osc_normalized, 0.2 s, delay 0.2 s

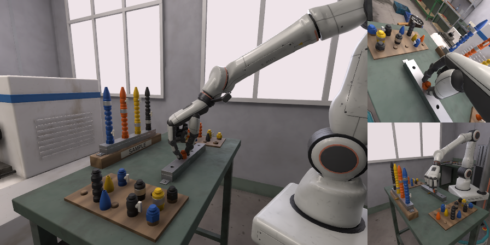R 444 204 873, 0 0 -100, 61 80 0, 0, tips 5 53 176, 37 81 177, 10 63 99, -14 58 88, -31 57 80. Base. Camera -11 609 1108, 73 -65 -20, -66 -75 1

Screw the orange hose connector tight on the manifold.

[0.000, 0.000, 0.000, 0.000, 0.000, 0.000, 1.00, 0.019, -0.004, -0.003, -0.026, 0.007, -0.002, 0.000, 0.000, 0.000, 0.000, 0.000, 0.000, 0.000, 0.000, 0.000, 0.000, 0.000, 0.000]
